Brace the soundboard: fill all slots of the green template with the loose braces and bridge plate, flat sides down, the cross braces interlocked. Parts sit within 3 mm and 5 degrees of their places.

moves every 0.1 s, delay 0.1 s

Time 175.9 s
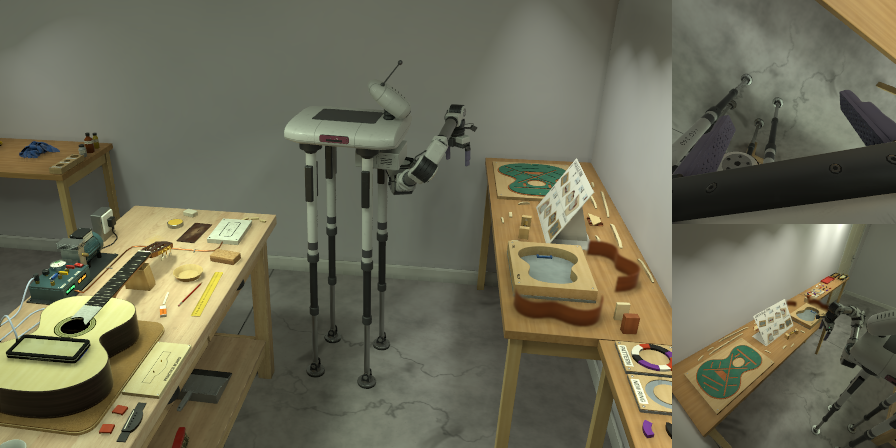C525 R636740927509600503557497418110e589721856

hold
R500498500
R500492500e500492500
R500484500e500483500
R500476500e500476500
R500471500e500474501
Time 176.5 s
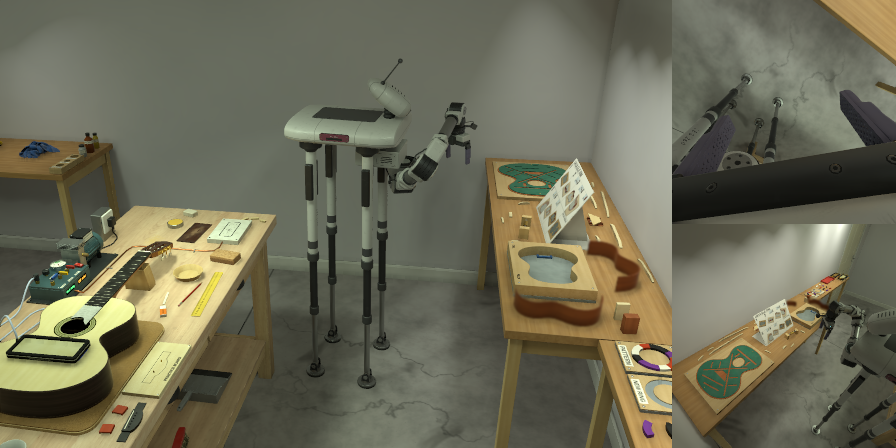C525 R636737927509600503557497418110e589718856

R500472500e500475501
R500476500e500477501
R500479500e500479500
R500479500e500479500
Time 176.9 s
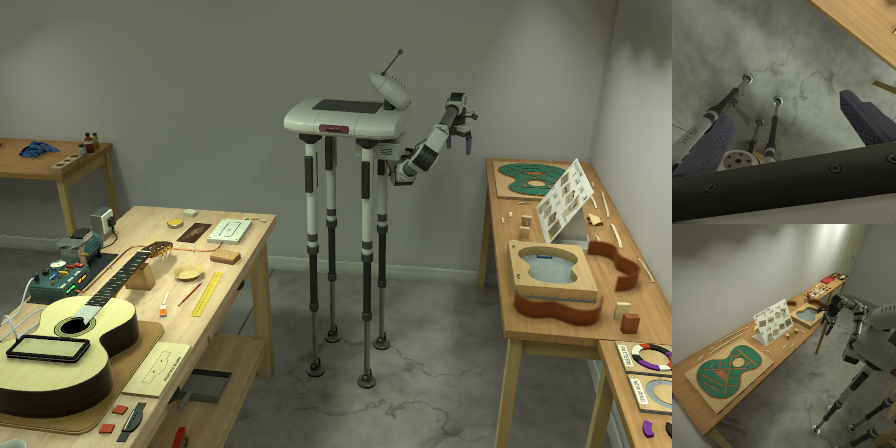C525 R636726927509600503557497418110e589708856

R500479500e500478500
R500479500e500478500
R500480500e500479499
R500485500e500481498
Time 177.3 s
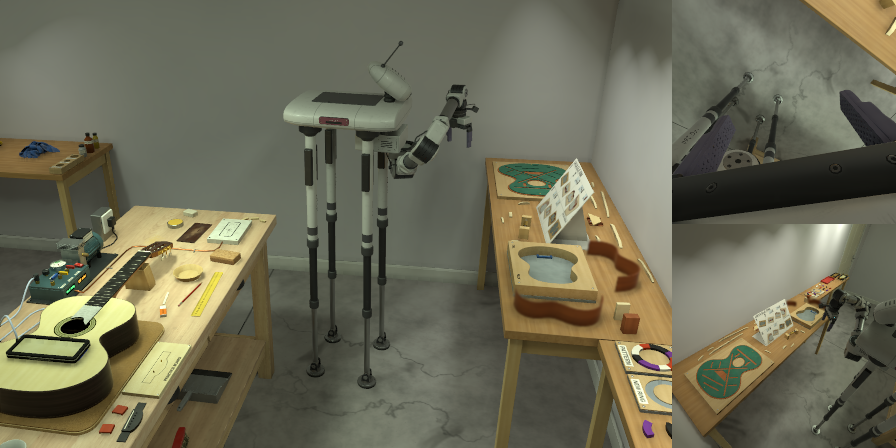C525 R636717927509600503557497418110e589699856

hold
hold
hold
hold
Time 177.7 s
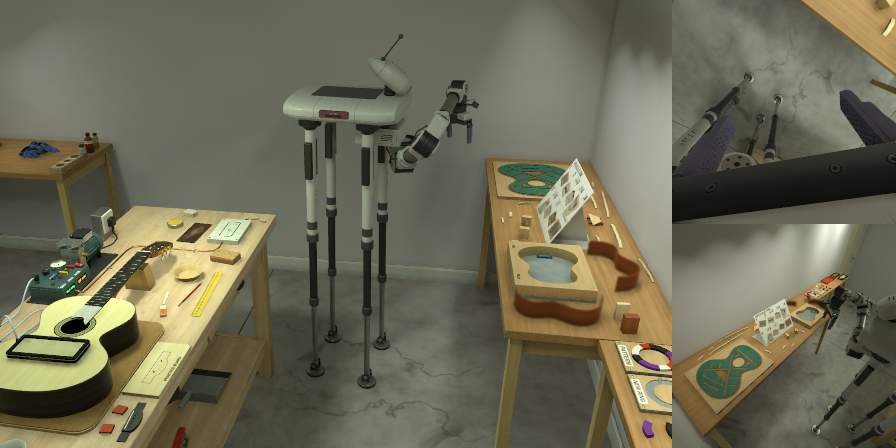C525 R636714927509600503557497418110e589695856

hold
R504505495501502499460
R509513489501504498460
R515523480502506497460
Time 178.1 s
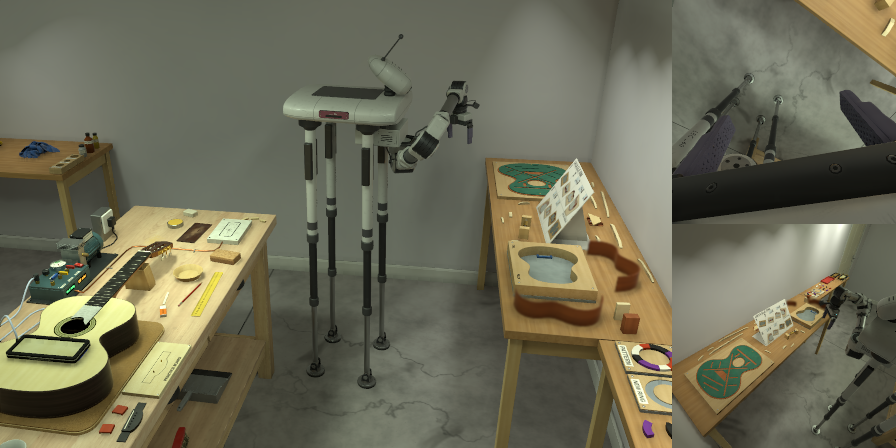C525 R637715926510599503555497417110e588695855

R519530475503507496500
R522535470503508496460
R524538469503509495460
R525539468503509495460e478526489
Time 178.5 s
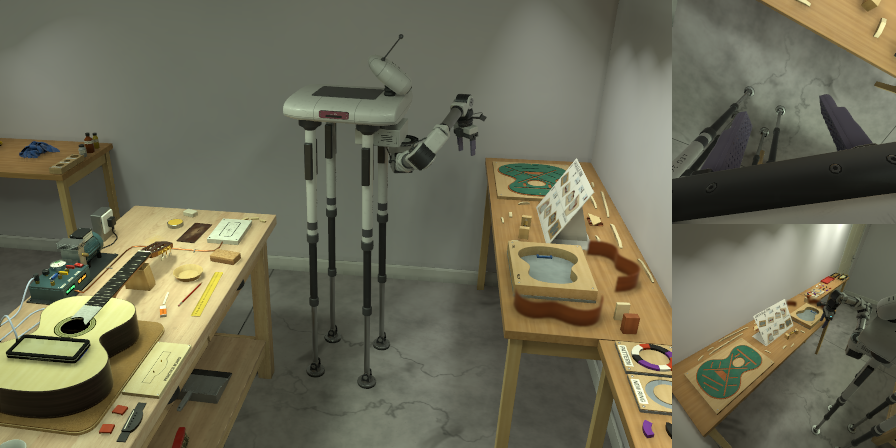C525 R645727915515599505547498412070e584706850

R525539468502509495460e473518492
R524539467502509495500e477518494
R524539468501509495500
R525539468501508495500
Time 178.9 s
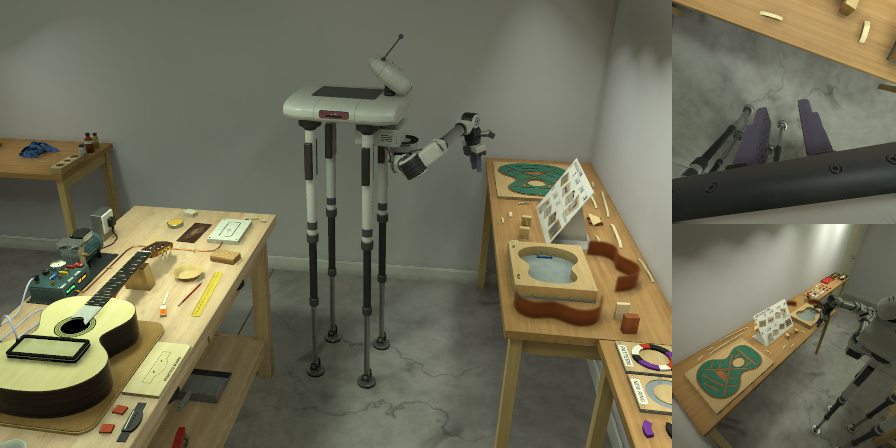C525 R655743903522597507535499406030e576715846

R525539468501508495500
R525539467501508495500
R525539467501508495500
R525539466501508495500
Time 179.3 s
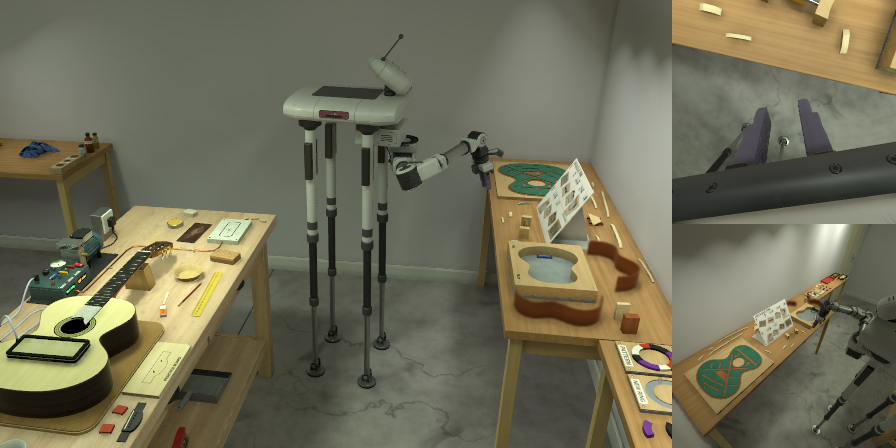C525 R664759890528596506525498403030e572726844

R525538466501508495500
R524537465501508495500
R524537465501509495500
R525537464501509494500
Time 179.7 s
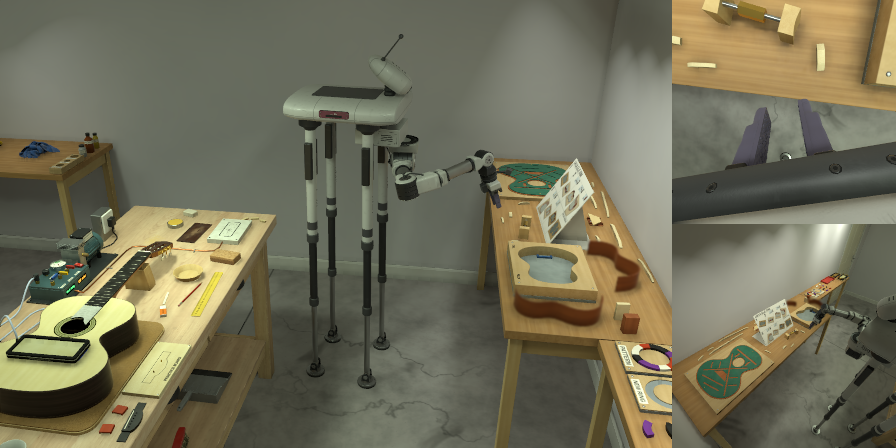C525 R674775877535594504514499401030e571736843

R525537465501509494500
R522533469500508495500
R519529475500507496500
R515523482500505497500
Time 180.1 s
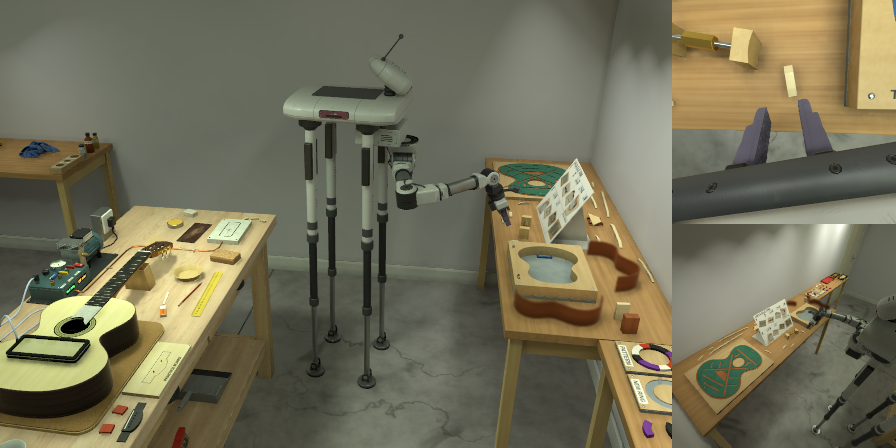C525 R683789864541591501503500400030e571746843

R511518488500503498500
R506510494
hold
R500500500500500499500
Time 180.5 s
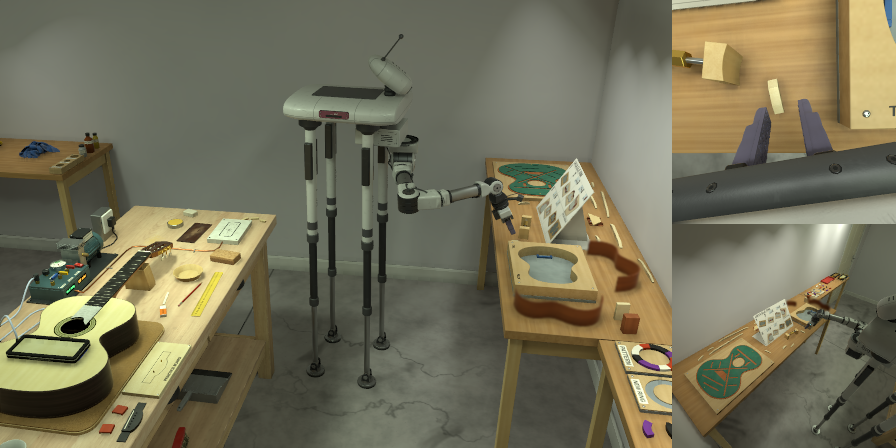C525 R687795860543590500499500400030e573751843

hold
hold
R503506505
R507514510
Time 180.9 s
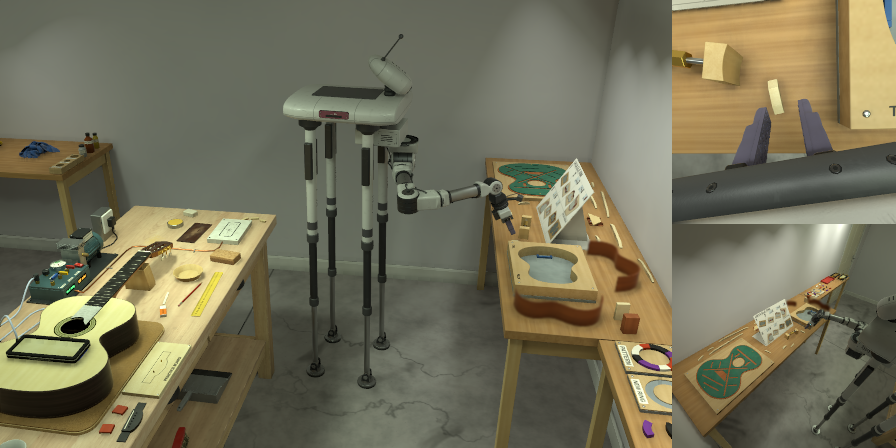C525 R687795860544590500499500400030e572751843

R511524510
R513528506
R512526503
R510520501
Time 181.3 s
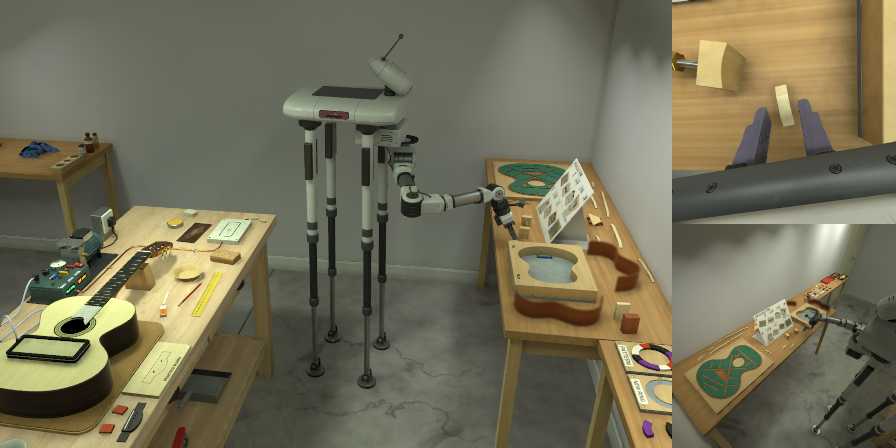C525 R691805864544590500500500400030e576755844

R505511500
hold
hold
hold
hold
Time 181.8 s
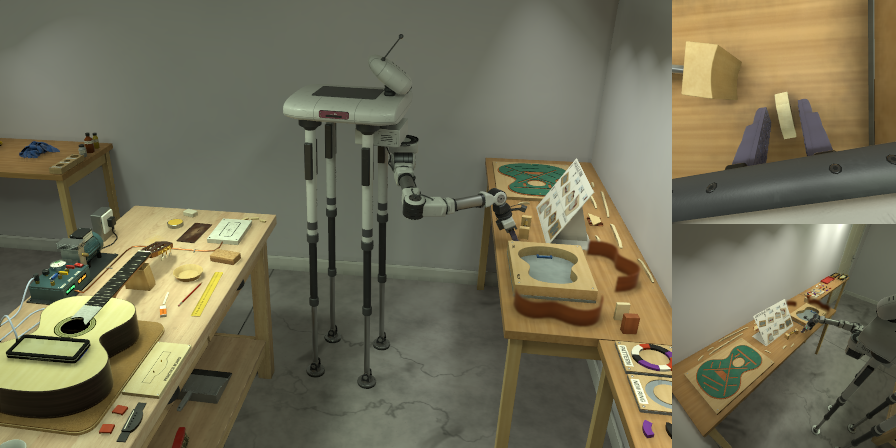C525 R693809864544590500500500400030e579758844

R500500500500500500470
hold
hold
hold
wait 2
